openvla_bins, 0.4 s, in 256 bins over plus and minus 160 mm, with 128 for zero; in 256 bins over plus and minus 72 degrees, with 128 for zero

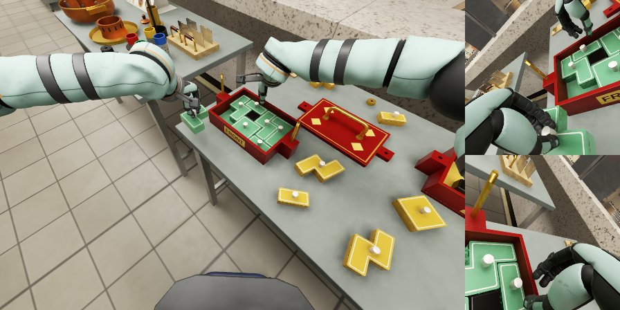R 95 -183 589, 0 54 84, 13 -83 54, 21, tips 12 23 105, 20 56 105, 5 56 105. L -109 -121 520, 1 56 83, -25 81 -54, 6, tips 14 -29 104, 21 -48 106, 5 -49 105. Base. Camera 472, -1 -56 -83

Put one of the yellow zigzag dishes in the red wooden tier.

207 157 103 128 154 167 69 128 128 128 128 128 128 128 128 128 180 97 147 128 122 120 0 128 128 128 128 128 128 128 128 128 128 128 128
